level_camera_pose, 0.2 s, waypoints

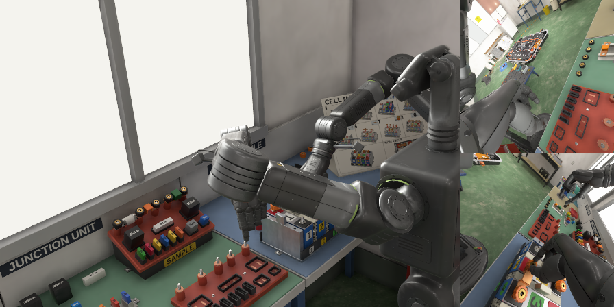R 187 737 1226, 0 100 0, -69 0 -72, 0, tips 16 36 124, 16 58 125, 6 44 74, -10 40 66, -21 39 59. L -19 669 1010, 0 100 0, -17 0 99, 20, tips 15 -22 124, 15 -71 126, 7 -43 74, -10 -40 66, -22 -39 59. Base. Camera 1724, -3 41 91, 100 8 0
R547684556500600500431500428000t500500500i500500500m500500500r500500500l500500500 L495667502500600500483500599020t500500500i500500500m500500500r500500500l500500500 B500500500

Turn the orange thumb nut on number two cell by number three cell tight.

R547683557501600500423500436000t499499500 Ll501500499
